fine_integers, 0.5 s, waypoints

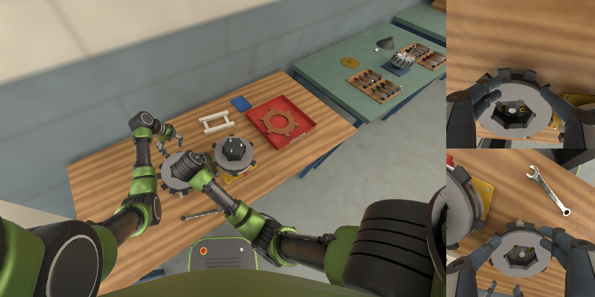R 417 82 980, 2 7 -100, -87 50 2, 62, tips 0 -40 146, 12 39 146, -12 39 147. L 591 241 929, -9 -3 -99, 51 -86 -2, 63, tips 0 41 146, 12 -39 146, -12 -39 146. Base. Camera 102 0 1718, 52 -2 -85, -3 -100 0
41683,8157,98036,-15474,26737,822,6208,0,-4033,14553,1151,3869,14609,-1152,3901,14668,59050,24129,92863,30194,8227,-1572,6273,0,4104,14600,1151,-3885,14645,-1152,-3873,14649,0,0,0

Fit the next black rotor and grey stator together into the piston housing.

40460,11130,91830,-15471,27133,727,6246,0,-4007,14552,1152,3903,14612,-1152,3892,14671,58370,27826,91768,30783,7295,-758,6284,0,4078,14599,1151,-3890,14648,-1151,-3855,14652,-2,7,3
